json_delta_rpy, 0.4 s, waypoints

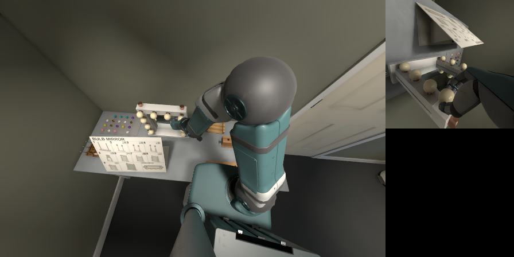R 379 341 307, 82 6 -57, -28 91 -30, 30, tips 15 24 124, 22 69 125, 4 69 125. Base. Head 12 62. Camera 3 187 948, 46 10 -88, 22 -98 0

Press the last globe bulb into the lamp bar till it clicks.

{"arm": {"position": {"x": 12.5, "y": 2.7, "z": 0.4}, "rotation": {"roll": 0.0, "pitch": 0.0, "yaw": -1.0}, "grip": 0.16, "thumb": {"thumb_x": 3.5, "thumb_y": 30.5, "thumb_z": -11.1}, "index": {"index_x": -1.8, "index_y": -21.9, "index_z": -7.0}, "middle": {"middle_x": 0.4, "middle_y": -10.7, "middle_z": -3.9}}, "base": {"forward": -0.1, "left": 0.0, "turn_left": 0.0}}
